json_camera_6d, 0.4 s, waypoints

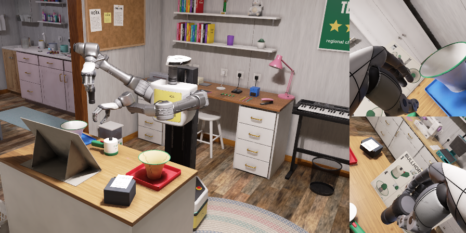R -480 -161 1879, -4 94 34, -8 33 -94, 34, tips 15 26 134, 25 77 135, 6 75 135, -11 46 60. L -479 25 2061, -44 90 2, 71 33 62, 33, tips 15 -26 134, 25 -75 135, 7 -75 135, -11 -76 131. Base. Camera 881, 3 -94 -33
{"right": {"position": [-0.480, -0.161, 1.879], "rotation": [0.996, 0.061, -0.064, -0.080, 0.332, -0.940], "gripper": 0.034, "thumb": [0.015, 0.026, 0.134], "index": [0.025, 0.077, 0.135], "middle": [0.006, 0.075, 0.135], "ring": [-0.011, 0.046, 0.060]}, "left": {"position": [-0.479, 0.025, 2.061], "rotation": [-0.545, -0.288, 0.788, 0.714, 0.333, 0.615], "gripper": 0.033, "thumb": [0.015, -0.026, 0.134], "index": [0.025, -0.075, 0.135], "middle": [0.007, -0.075, 0.135], "ring": [-0.011, -0.076, 0.131]}, "base": [0.000, 0.000, 0.000]}

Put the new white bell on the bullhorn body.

{"right": {"position": [-0.480, -0.160, 1.879], "rotation": [0.996, 0.062, -0.063, -0.081, 0.333, -0.940], "gripper": 0.019, "thumb": [0.021, 0.065, 0.119], "index": [0.023, 0.056, 0.129], "middle": [0.006, 0.056, 0.127], "ring": [-0.011, 0.046, 0.060]}, "left": {"position": [-0.542, 0.006, 2.107], "rotation": [-0.383, -0.320, 0.867, 0.781, 0.389, 0.489], "gripper": 0.033, "thumb": [0.014, -0.026, 0.134], "index": [0.025, -0.075, 0.136], "middle": [0.007, -0.074, 0.136], "ring": [-0.011, -0.076, 0.131]}, "base": [0.000, 0.000, 0.000]}
